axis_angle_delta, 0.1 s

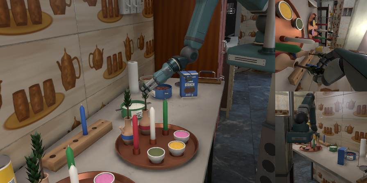R 203 605 209, 62 46 -64, -53 84 10, 27, tips 15 26 125, 24 67 125, 7 67 125. Base. Camera -613 1127 529, 82 -48 -32, -52 -85 -5

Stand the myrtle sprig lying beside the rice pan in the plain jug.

position: -0.1 -0.1 -0.1; rotation: -0.38 -0.52 -0.76 0.2; gripper: 2.3; thumb: 0.0 0.1 0.0; index: 0.0 -0.1 0.0; middle: 0.0 -0.1 0.0
base: 0.0 0.0 0.0
